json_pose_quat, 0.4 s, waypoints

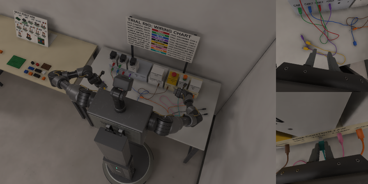R 630 -295 72, 50 0 -87, 0 -100 -1, 17. L 392 341 208, 34 -16 -93, -42 -91 0, 36. Base. Camera -403 -300 1874, 44 18 -88, 36 -93 -1
{"right": {"position": [0.630, -0.295, 0.072], "rotation": [0.002, -0.966, 0.003, -0.258], "gripper": 0.017}, "left": {"position": [0.392, 0.341, 0.208], "rotation": [0.041, 0.958, -0.213, 0.186], "gripper": 0.036}, "base": [0.000, 0.000, 0.000]}

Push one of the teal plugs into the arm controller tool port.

{"right": {"position": [0.645, -0.295, 0.072], "gripper": 0.000}, "left": {"position": [0.392, 0.342, 0.208]}}
